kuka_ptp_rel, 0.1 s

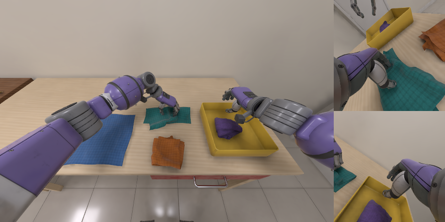R joints 54 72 -39 132 16 -57 67, 518 -260 953, 42 0 -91, 91 1 42, 39, tips 15 20 124, 21 74 125, 4 74 126, -12 75 121. L joints 91 14 -68 54 94 -68 -65, 575 -8 822, 0 0 -100, 7 100 0, 47, tips 15 -16 124, 21 -78 125, 4 -78 125, -13 -78 122. Torso joints 413. Base. Head 0 48. Camera 171 0 1292, 67 0 -74, 0 -100 0

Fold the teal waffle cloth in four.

R: GRIP(39.7)
L: PTP_REL {A1 0.07, A2 0.06, A3 0.02, A4 0.14, A5 0.00, A6 -0.07, A7 0.13}
L: GRIP(48.5)
